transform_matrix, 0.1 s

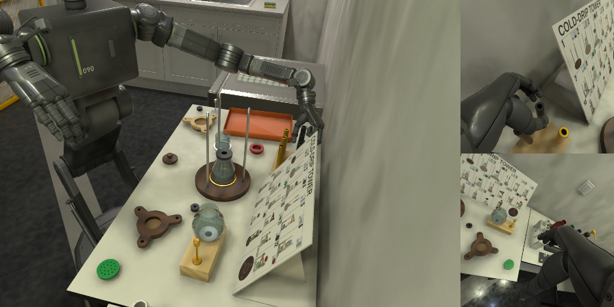R 398 -268 409, 0 0 -100, 97 26 0, 96, tips 15 -12 123, 21 106 124, 4 106 125, -13 107 122, -28 104 102. L 613 391 150, -3 -51 -86, -100 6 0, 36, tips 15 -21 124, 24 -72 125, 6 -72 125, -10 -40 66, -21 -39 60. Base. Camera 1048 -465 803, -52 60 -61, 73 68 4
right matrix: -0.259 0.966 -0.002 0.398 0.966 0.259 0.001 -0.268 0.001 -0.001 -1.000 0.409; gripper: 0.096; thumb: 0.015 -0.012 0.123; index: 0.021 0.106 0.124; middle: 0.004 0.106 0.125; ring: -0.013 0.107 0.122; little: -0.028 0.104 0.102
left matrix: -0.051 -0.998 -0.031 0.613 -0.858 0.060 -0.510 0.391 0.511 0.001 -0.860 0.150; gripper: 0.036; thumb: 0.015 -0.021 0.124; index: 0.024 -0.072 0.125; middle: 0.006 -0.072 0.125; ring: -0.010 -0.040 0.066; little: -0.021 -0.039 0.060
base: 0.000 0.000 0.000

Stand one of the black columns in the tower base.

right matrix: -0.259 0.966 -0.001 0.398 0.966 0.259 0.002 -0.269 0.002 0.000 -1.000 0.409
left matrix: -0.051 -0.998 -0.029 0.614 -0.858 0.059 -0.510 0.392 0.510 -0.001 -0.860 0.141; middle: 0.006 -0.073 0.125; ring: -0.010 -0.040 0.067
